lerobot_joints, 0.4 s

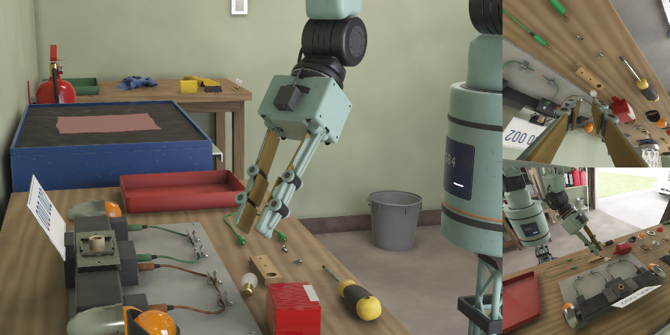R joints -25 47 137 -14 -44 1, 664 363 95, 49 42 -77, -62 78 3, 30. Torso joints 265. Camera 909 1420 434, -21 -95 -23, -98 22 0
{"j1.pos": -25.2, "j2.pos": 46.7, "j3.pos": 137.0, "j4.pos": -14.3, "j5.pos": -43.7, "j6.pos": 1.5, "grip.pos": 17, "t1.pos": 265.2}

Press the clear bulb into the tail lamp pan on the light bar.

{"j1.pos": -25.6, "j2.pos": 49.0, "j3.pos": 135.9, "j4.pos": -17.8, "j5.pos": -47.5, "j6.pos": -2.4, "grip.pos": 17, "t1.pos": 265.3}
